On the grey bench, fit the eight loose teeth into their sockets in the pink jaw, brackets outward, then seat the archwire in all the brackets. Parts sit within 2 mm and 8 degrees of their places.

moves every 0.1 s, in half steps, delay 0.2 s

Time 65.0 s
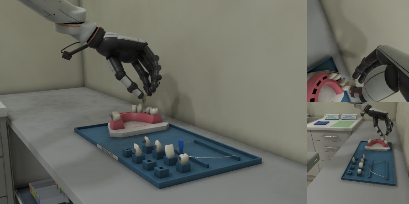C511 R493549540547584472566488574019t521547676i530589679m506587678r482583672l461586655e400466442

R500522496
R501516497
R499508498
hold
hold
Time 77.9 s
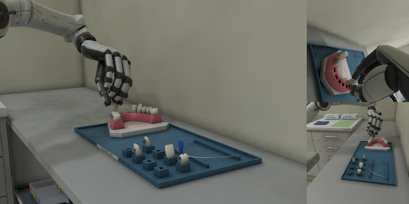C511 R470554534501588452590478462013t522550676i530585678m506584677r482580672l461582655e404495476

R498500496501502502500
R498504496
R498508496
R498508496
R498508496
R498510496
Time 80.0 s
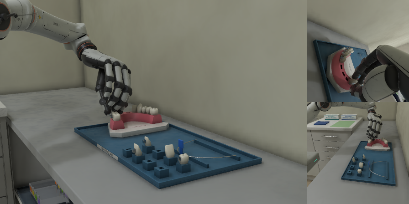C511 R470560534500588453589479460014t522549676i530586678m506584677r482580672l461582655e405496476

R501498497t500498500i500502500r500503500l500503500
Rt500498500r500504500l500504500
Rt500498500m500501500r500506500l500507500
Rt500497500i500501500m500502500r500507500l500507500
Rm500503500
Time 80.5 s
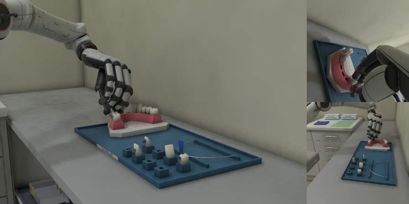C511 R470560534500588453589479460019t521547676i530588678m506587677r482583672l461586655e405496476

R498496496
R499486498t500499500
R499472498t500501500i499499500m500499500r500498500l500498500
R498458496501500502500t500503500m500500501
R502450495503504503500t500501500m500499500r500499500l500499500
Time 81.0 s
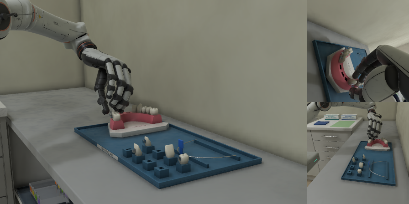C511 R470559534500588453589479460024t521544676i530589678m506590677r482590672l461593655e405496476

R506462489513518510500t500501500
R511482480520532516500t500504499i500498499
R518494466530550520500t500501500i501500500
R523498451539566520500t500503499i500499500m500499500
R527494436539572514500
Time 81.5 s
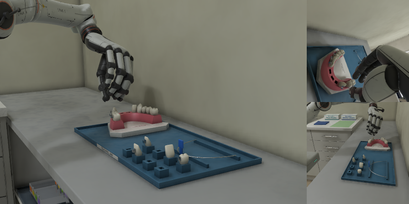C511 R471551532486593465582491443019t521547676i529587677m506589677r482589672l461591655e411495473

R528492423536576509500
R531492409532580504500t500496501i500501500
R532492402526578500500
R534492396518578497500t500497501
R534494396511576495500
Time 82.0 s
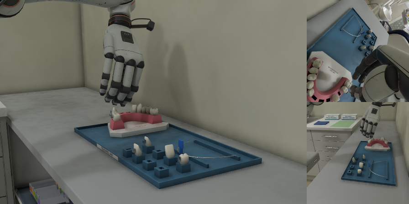C511 R478550516471594517525524406019t521547676i529587677m506588677r482589672l461591655e419478451

R536496396504578498500
R532496402499576503500
R529498414494576507500
R527500426492576512500
R524502438493576518500
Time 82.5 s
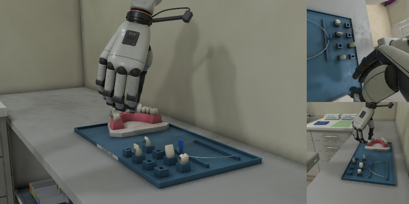C511 R487549492493592538463533413021t521545676i530588678m506588677r482589672l461591655e419470435

R520502450495572524500
R514504466498562527500
R510506476502552525500
R505522485501532519500
R502536490502516510500
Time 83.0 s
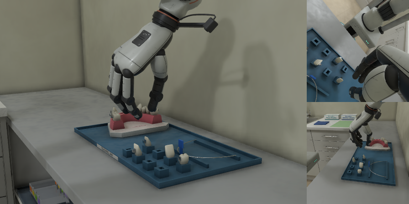C511 R494550476501594534409515462021t521545676i530588678m506588677r482589672l461591655e430474428

R501534497502506504500
R499522498
R497512499
hold
hold
